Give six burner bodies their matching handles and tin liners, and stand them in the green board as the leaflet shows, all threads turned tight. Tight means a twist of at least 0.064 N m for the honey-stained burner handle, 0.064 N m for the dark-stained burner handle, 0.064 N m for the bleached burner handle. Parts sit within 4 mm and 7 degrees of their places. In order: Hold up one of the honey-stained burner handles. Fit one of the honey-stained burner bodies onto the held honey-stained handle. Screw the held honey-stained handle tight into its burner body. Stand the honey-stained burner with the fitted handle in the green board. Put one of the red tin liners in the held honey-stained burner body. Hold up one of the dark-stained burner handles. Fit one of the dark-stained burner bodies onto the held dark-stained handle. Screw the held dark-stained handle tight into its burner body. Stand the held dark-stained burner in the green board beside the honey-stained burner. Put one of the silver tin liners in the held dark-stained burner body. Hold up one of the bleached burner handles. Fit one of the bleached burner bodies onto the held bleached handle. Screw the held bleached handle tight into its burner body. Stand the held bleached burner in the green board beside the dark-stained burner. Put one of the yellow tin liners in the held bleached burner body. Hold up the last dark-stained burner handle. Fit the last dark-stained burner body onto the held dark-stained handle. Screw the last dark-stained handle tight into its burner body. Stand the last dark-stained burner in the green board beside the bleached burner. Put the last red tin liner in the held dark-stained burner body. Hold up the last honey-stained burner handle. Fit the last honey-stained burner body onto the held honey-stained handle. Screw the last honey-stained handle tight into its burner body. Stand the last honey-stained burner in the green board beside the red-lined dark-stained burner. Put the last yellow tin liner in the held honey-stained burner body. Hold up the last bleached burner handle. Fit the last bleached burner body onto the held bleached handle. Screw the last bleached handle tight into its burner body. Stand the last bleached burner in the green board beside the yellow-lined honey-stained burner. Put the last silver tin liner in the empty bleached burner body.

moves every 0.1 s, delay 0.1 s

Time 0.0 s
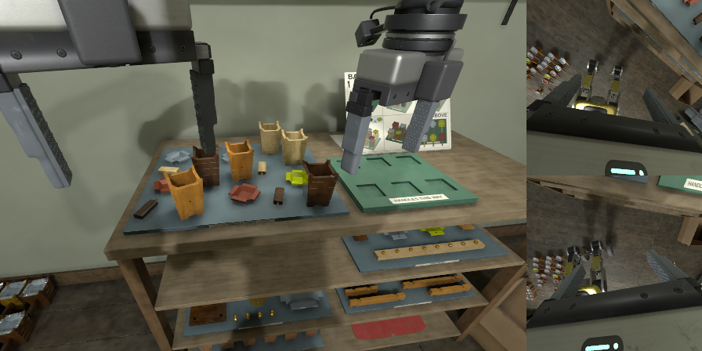C533 R543541320500600500588500548110e607504292 L476530297500600500587500549110e424488248 E471532

hold
R500498500 L500498500
R500491500e500491500 L500491500e500491500
R500483500e500482500 L500483500e500482500
R500476500e500477500 L500476500e500477500
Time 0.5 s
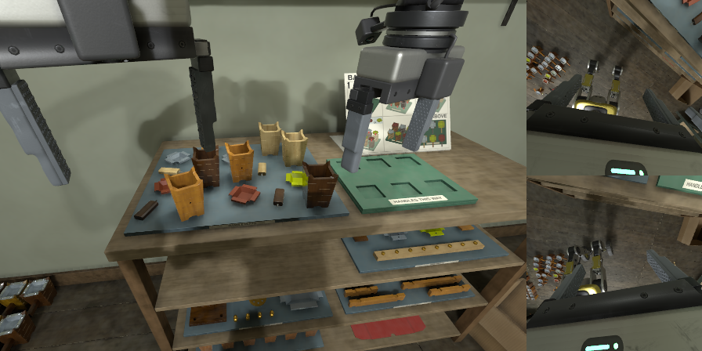C533 R543541320500600500588500548110e607505291 L476529297500600500587500549110e424489248 E471532

R500473500e499476499 L500473500e501477500
R500474500e499476499 L500474500e501478500
R500478500e500478500 L500478500e500479500
R500480500e500479500 L500480500e500479500
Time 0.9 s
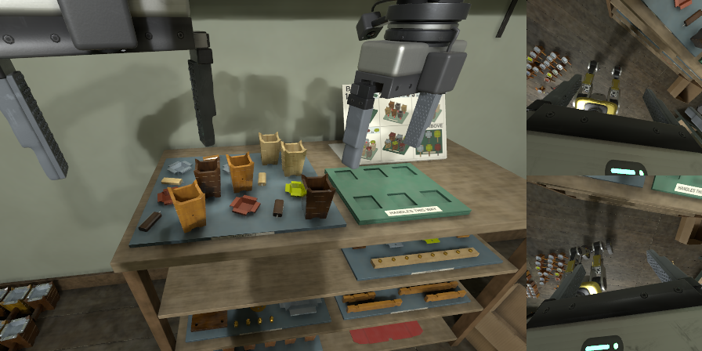C533 R543539320500600500587500548110e607505291 L476528297500600500587500549110e425488248 E471532

R500481500e500480500 L500481500e500479500
R500483500e501482501 L500483500e499480500
R500489500e502486501 L500489500e498484500
L500496500
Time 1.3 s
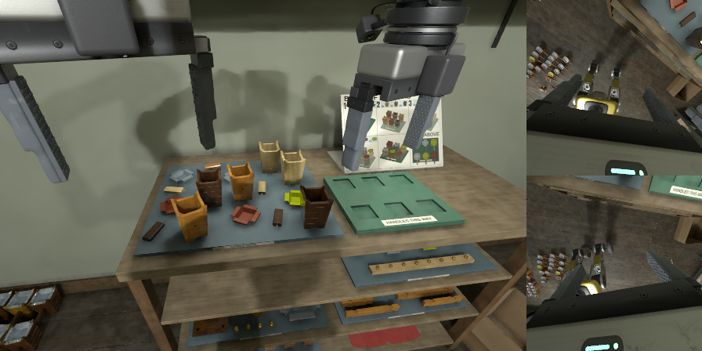C533 R543541320500600500587500548110e607505292 L476529297500600500587500549110e425488248 E471532

hold
hold
hold
hold
B500500498
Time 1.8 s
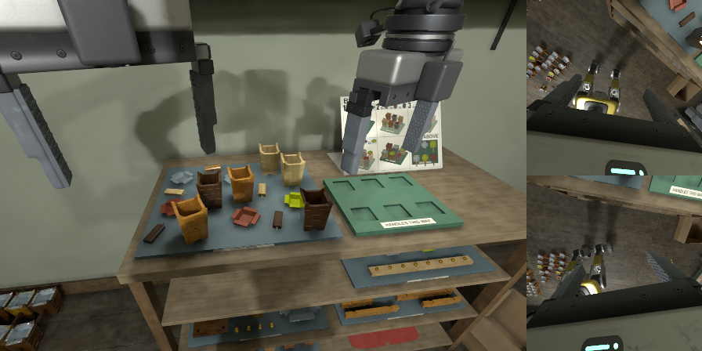C533 R543541320500600500588500548110e607504292 L476530297500600500587500549110e424488248 E471532

B500500491
B500500479
L501500500 B500500467
R501500500 B500500456
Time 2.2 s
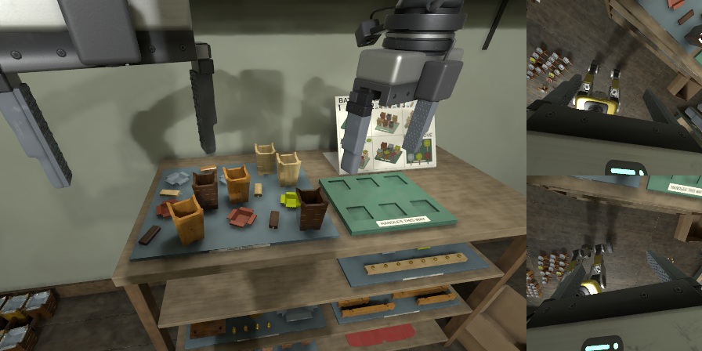C533 R543541320500600500588500548110e607504292 L476530297500600500587500549110e425488248 E471532

B500500447
R501500499 B500500438
L501500500 B500500431
B500500426
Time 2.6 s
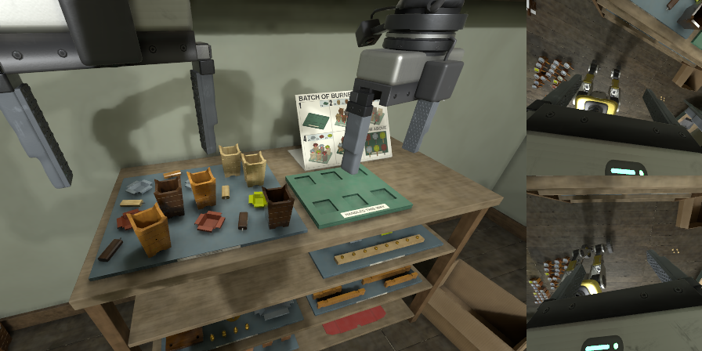C533 R543541320500600500588500548110e607505292 L477530297500600500587500549110e425488248 E471532

R501500500 B500500423
B500500421
B500500421
B500500422
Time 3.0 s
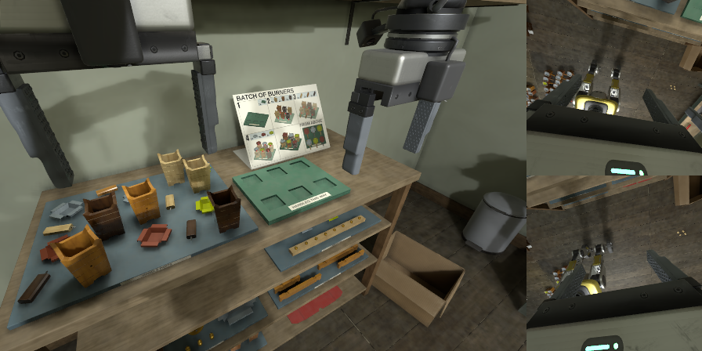C533 R544541320500600500588500548110e608505291 L477530297500600500587500549110e425488248 E471532

B500500426
B500500432
B500500439
B500500447
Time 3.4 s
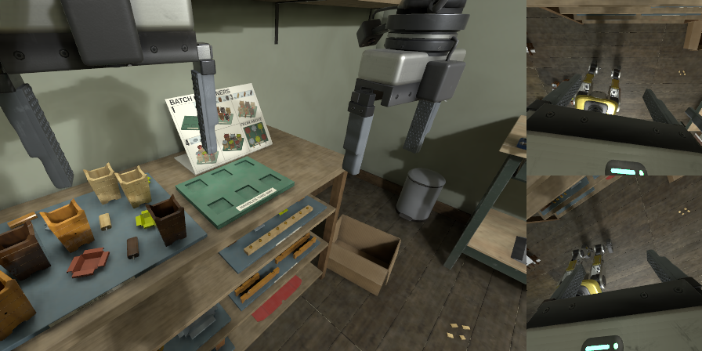C533 R544541320500600500587500548110e607505291 L477530297500600500587500549110e425488248 E471532

B500500457
R499500500 B500500468
L499500500 B500500480
B500500491
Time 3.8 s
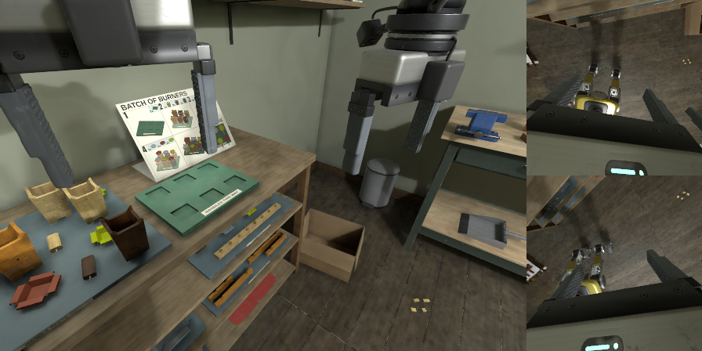C533 R544541320500600500587500548110e607505292 L477530297500600500587500549110e424488248 E471532

R499499501 B506500498
L499500500 B517500501
B531500501
L498501503 B544500500
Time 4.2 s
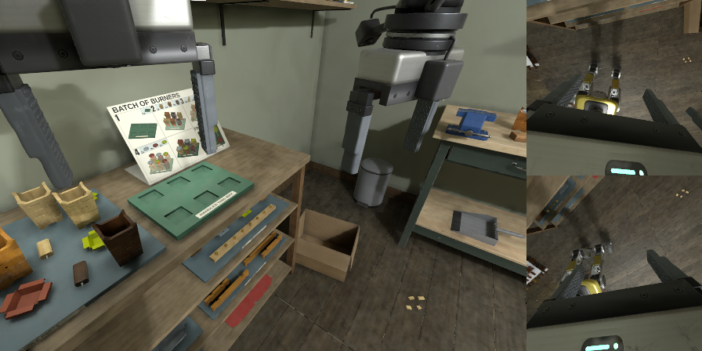C532 R543541321500600501587500548110e607504292 L476530297500600500587500549110e424488249 E471532

B553500500
R499501501 B560500500
B563500500
B564500500
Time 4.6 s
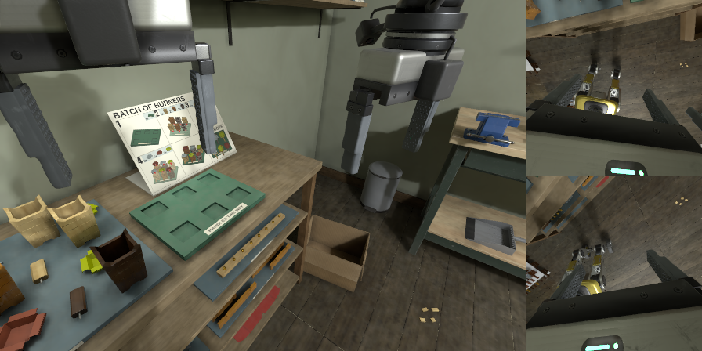C533 R543541320500600500587500548110e605504295 L476530297500600500587500549110e423488252 E471532

B561500500
B555500500
B546500500
B536500500
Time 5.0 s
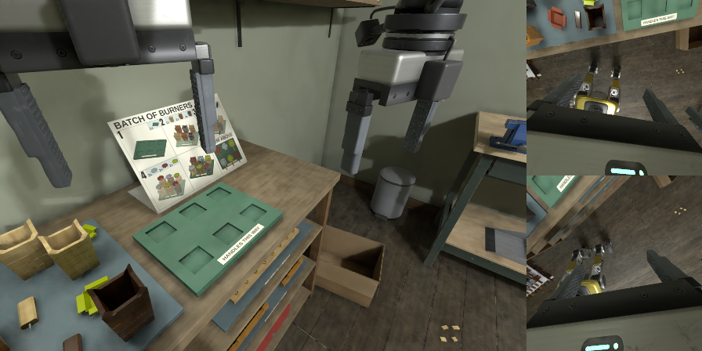C533 R543541320500600500588500548110e607504291 L476530297500600500587500549110e425488248 E471532

B524500500
hold
B501500492
B499500478
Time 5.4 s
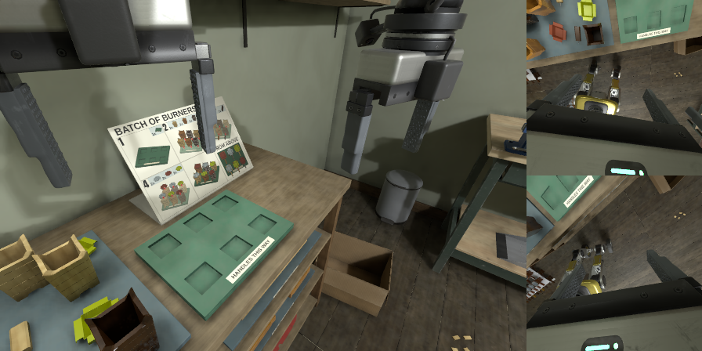C533 R543541320500600500588500548110e607504291 L476530297500600500587500549110e425488248 E471532

B500500461
R501501501 B500500447
L501500501 B501500437
B501500432
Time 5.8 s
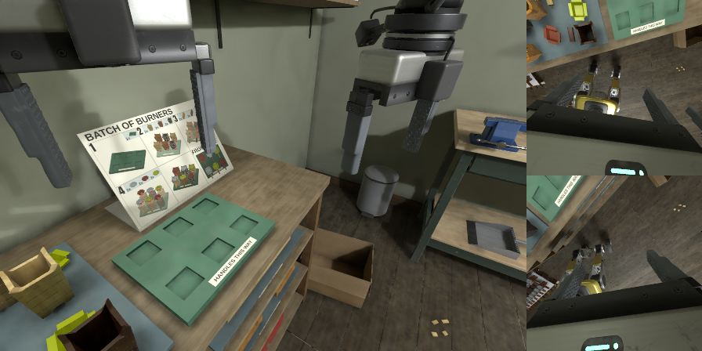C533 R543541320500600500588500548110e609505289 L476530297500600500587500549110e425488250 E471532

B500500432
B500500436
B500500445
B500500459
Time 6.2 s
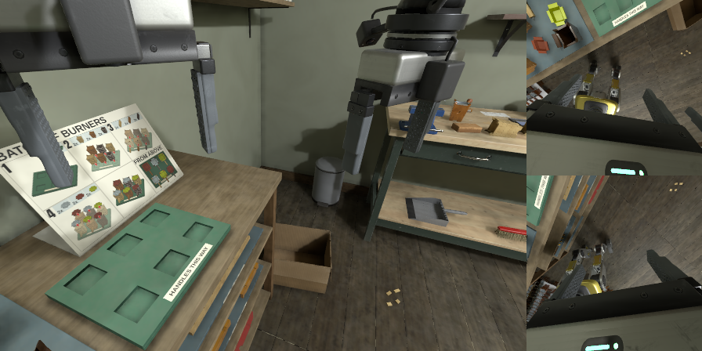C533 R543541320500600500588500548110e607505291 L477530297500600500587500549110e425488248 E471532

B500500475
hold
R498500500 L498500500
hold
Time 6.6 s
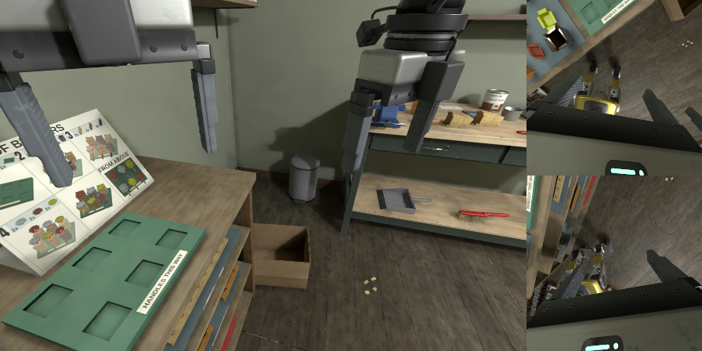C533 R543541320500600500587500548110e607505292 L477530297500600500587500549110e424488248 E471532

hold
hold
hold
E511502
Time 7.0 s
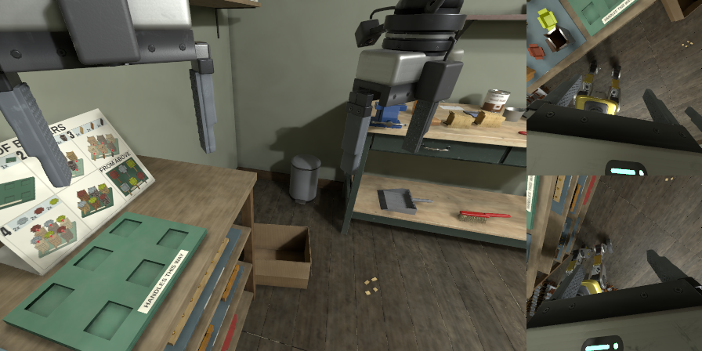C533 R543541320500600500587500548110e607504292 L476530297500600500587500549110e424488248 E471532

E535508
E568516
E601523
E625528
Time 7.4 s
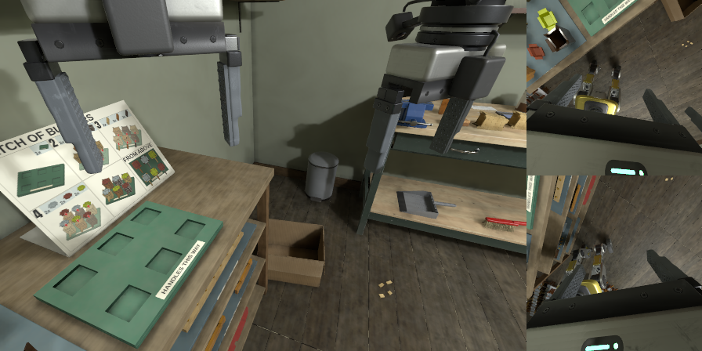C535 R558540312500600500594500533110e617503273 L489529301500600500594500533110e429487262 E481535

E637531
E634530
E616526
E585519
